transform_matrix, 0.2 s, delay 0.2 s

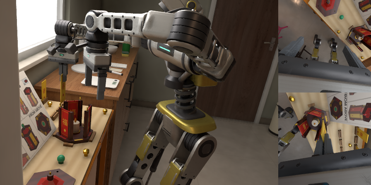R 441 -229 999, 0 0 -100, 85 -52 0, 2. L 416 89 1073, 0 0 -100, 0 -100 0, 110. Base. Camera 681 840 1373, -47 -81 -35, -88 45 12
right matrix: 0.522 0.853 -0.004 0.441 0.853 -0.522 0.000 -0.229 -0.002 -0.003 -1.000 0.999; gripper: 0.002
left matrix: 1.000 0.000 0.000 0.416 0.000 -1.000 0.000 0.089 0.000 0.000 -1.000 1.073; gripper: 0.110
base: 0.000 0.000 0.000

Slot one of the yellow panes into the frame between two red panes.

right matrix: 0.524 0.852 -0.004 0.441 0.852 -0.524 0.000 -0.229 -0.002 -0.003 -1.000 0.982; gripper: 0.000
